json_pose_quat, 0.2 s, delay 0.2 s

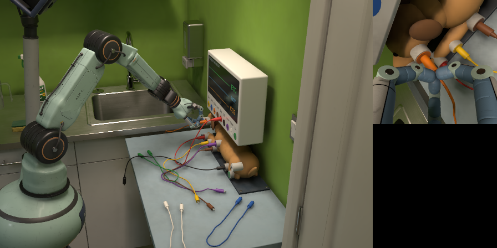R 594 278 117, 70 6 -71, -71 -6 -70, 1, tips 0 -7 130, 10 5 133, -7 3 134. Camera 130 -1302 887, 23 88 -43, 97 -25 -1
{"arm": {"position": [0.594, 0.278, 0.117], "rotation": [0.278, -0.683, 0.625, -0.255], "gripper": 0.001, "thumb": [0.000, -0.007, 0.130], "index": [0.010, 0.005, 0.133], "middle": [-0.007, 0.003, 0.134]}}

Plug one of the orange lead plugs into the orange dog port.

{"arm": {"position": [0.589, 0.278, 0.116], "gripper": 0.025, "thumb": [0.000, -0.021, 0.133], "index": [0.019, 0.011, 0.132], "middle": [-0.018, 0.010, 0.133]}}
